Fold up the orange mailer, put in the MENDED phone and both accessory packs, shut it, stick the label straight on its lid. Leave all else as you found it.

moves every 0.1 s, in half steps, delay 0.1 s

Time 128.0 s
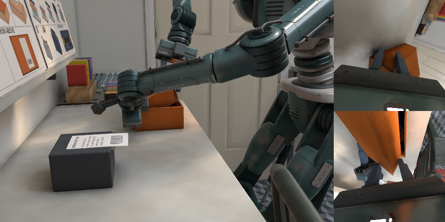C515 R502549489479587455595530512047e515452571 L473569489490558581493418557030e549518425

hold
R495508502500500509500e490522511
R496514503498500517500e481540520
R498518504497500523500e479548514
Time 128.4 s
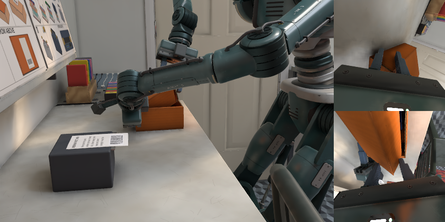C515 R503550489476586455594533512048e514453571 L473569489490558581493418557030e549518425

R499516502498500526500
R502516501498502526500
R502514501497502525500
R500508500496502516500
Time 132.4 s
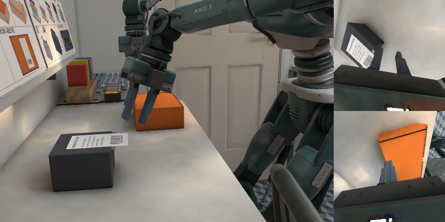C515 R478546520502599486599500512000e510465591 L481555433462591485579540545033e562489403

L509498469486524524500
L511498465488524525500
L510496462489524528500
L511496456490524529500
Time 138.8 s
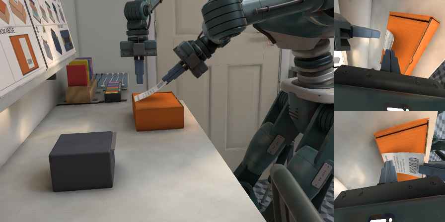C515 R481552513501600496599500514000e509467579 L498549513422561490561579508000e532502445

R510542476511498501500 L514538503e502516510
R504540491 L508536502
R500532500 L504522500
R500522500
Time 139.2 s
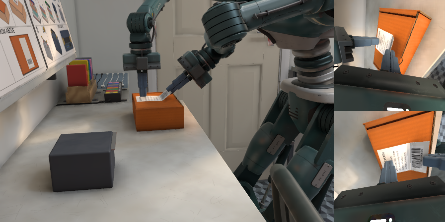C515 R482560510500600500599500514000e509472573 L500556514421561490560579508000e533506447

hold
R500506500 L502502501
hold
hold
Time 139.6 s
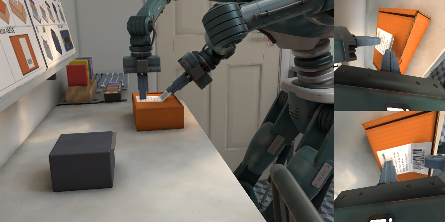C515 R482560510500600500599500514000e509472573 L500556514421561490560579508000e533506447

L502502501499500497514
hold
hold
hold
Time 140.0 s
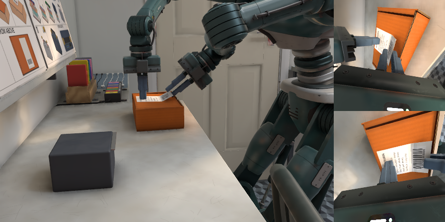C515 R482560510500600500599500514000e509472573 L501557514422561490561579508014e533506447

L508498502502500496500
L522500504502498487500
L527500495503498479536
L525494481505500476500
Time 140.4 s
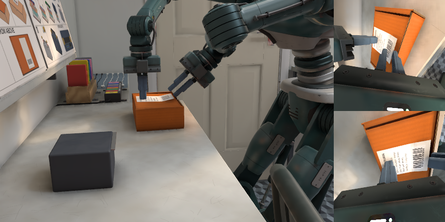C515 R482560510500600500599500514000e509472573 L505557514427568491567574509020e533506446

L519484462507502472500
L515474447510502467500
L510470434510502467500
L506472425509504469500
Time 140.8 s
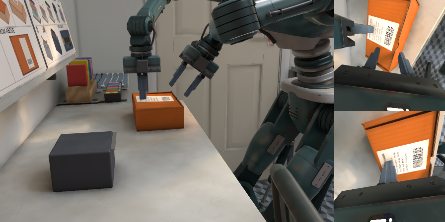C515 R482560510500600500599500514000e509472573 L508552505442581496580558512050e536503435

R503500499 L500474415510504471500
R509490500 L495476406511502474500
R521484502 L493478401510502476500
R533488505 L492480398510502476500e577466426
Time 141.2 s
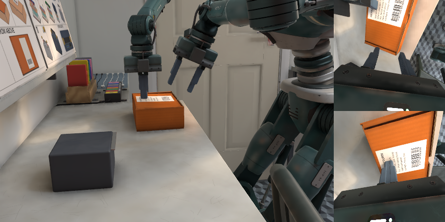C515 R484559510500600500599500514000e509470574 L508546484461592504592538514050e553495410

R538500505e504480506 L492480398509502478500
R530508503 L491480397509502478500
R517512502 L494484421507502481500
R506516501 L496492462
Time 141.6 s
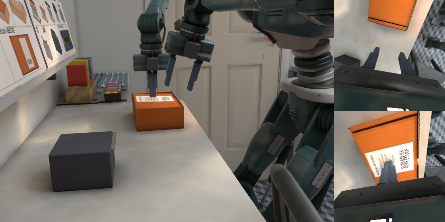C515 R490559511500600500599500514000e509468574 L506543465475596511596523515050e565490401

R502514501 L499498493
hold
R504500502
R508488502
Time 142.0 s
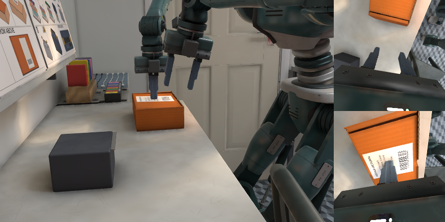C515 R491561511500600500599500514000e509468574 L506542463477597511597521514050e568489399

R521484503
R538490505
R544502506
R536508504
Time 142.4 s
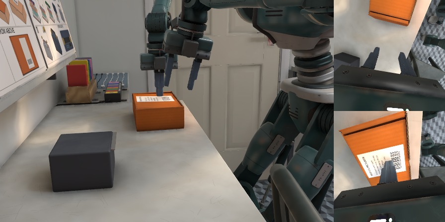C515 R496559512500600500599500514000e510465576 L506542463477597511597521514050e568490399

R523510503
R511514501
R503514499
hold
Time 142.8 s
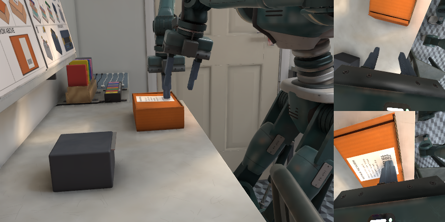C515 R501561513500600500599500514000e510465576 L506542463477597511597521514050e568490399

hold
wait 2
R500484500
R499464502500500500540
R497452510497500501540
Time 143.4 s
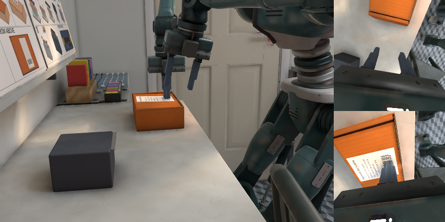C515 R500559513500600500599500514000e510463577 L506542463477597511597521514050e568490399

R498452526496500503540e512464535
R498458550493500505540e516460562
R497464574490500506540e522464591
R496466589489498508535e526484618
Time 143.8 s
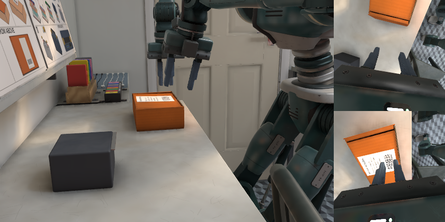C515 R500550519498600497599503514025e512457584 L506542463477597511597521514050e568490399

R496466594488498510500e534502630
R496468594487498509500e544518636
R494468593488500507500e555528632
R494468593489500508500e565540626
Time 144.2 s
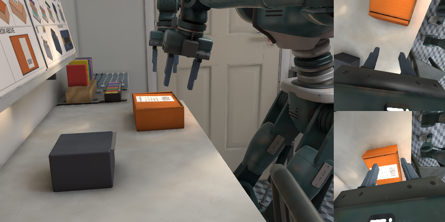C515 R499542541490599486598512515060e523458619 L506542463477597511597521514050e568490399

R494472589491500509500e569546612
R497482556493500505500
hold
R500500500
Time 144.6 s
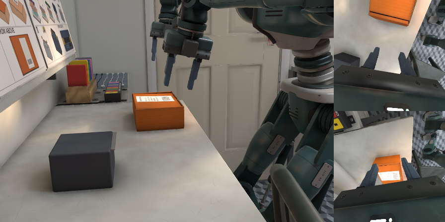C515 R497537556485597480597518514060e533465634 L506542463477597511597521514050e568490399

hold
hold
hold
hold
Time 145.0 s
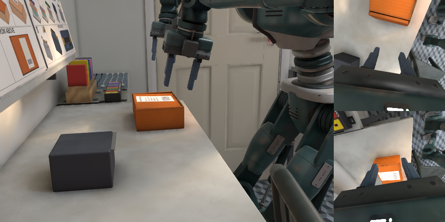C515 R498537555486597480598517514060e533465634 L506542463477597511597521514050e568490399

hold
hold
hold
hold
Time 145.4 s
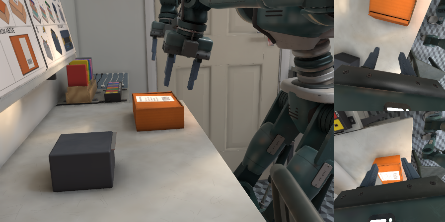C515 R497537555486597480598517514060e533465634 L506542463477597511597521514050e568490399

hold
hold
hold
hold
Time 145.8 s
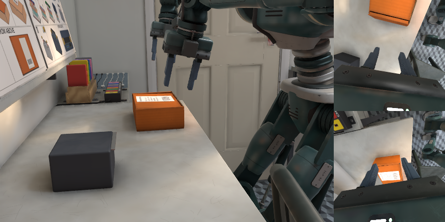C515 R497537555486597480598517514060e533465634 L506542463477597511597521514050e568490399

done
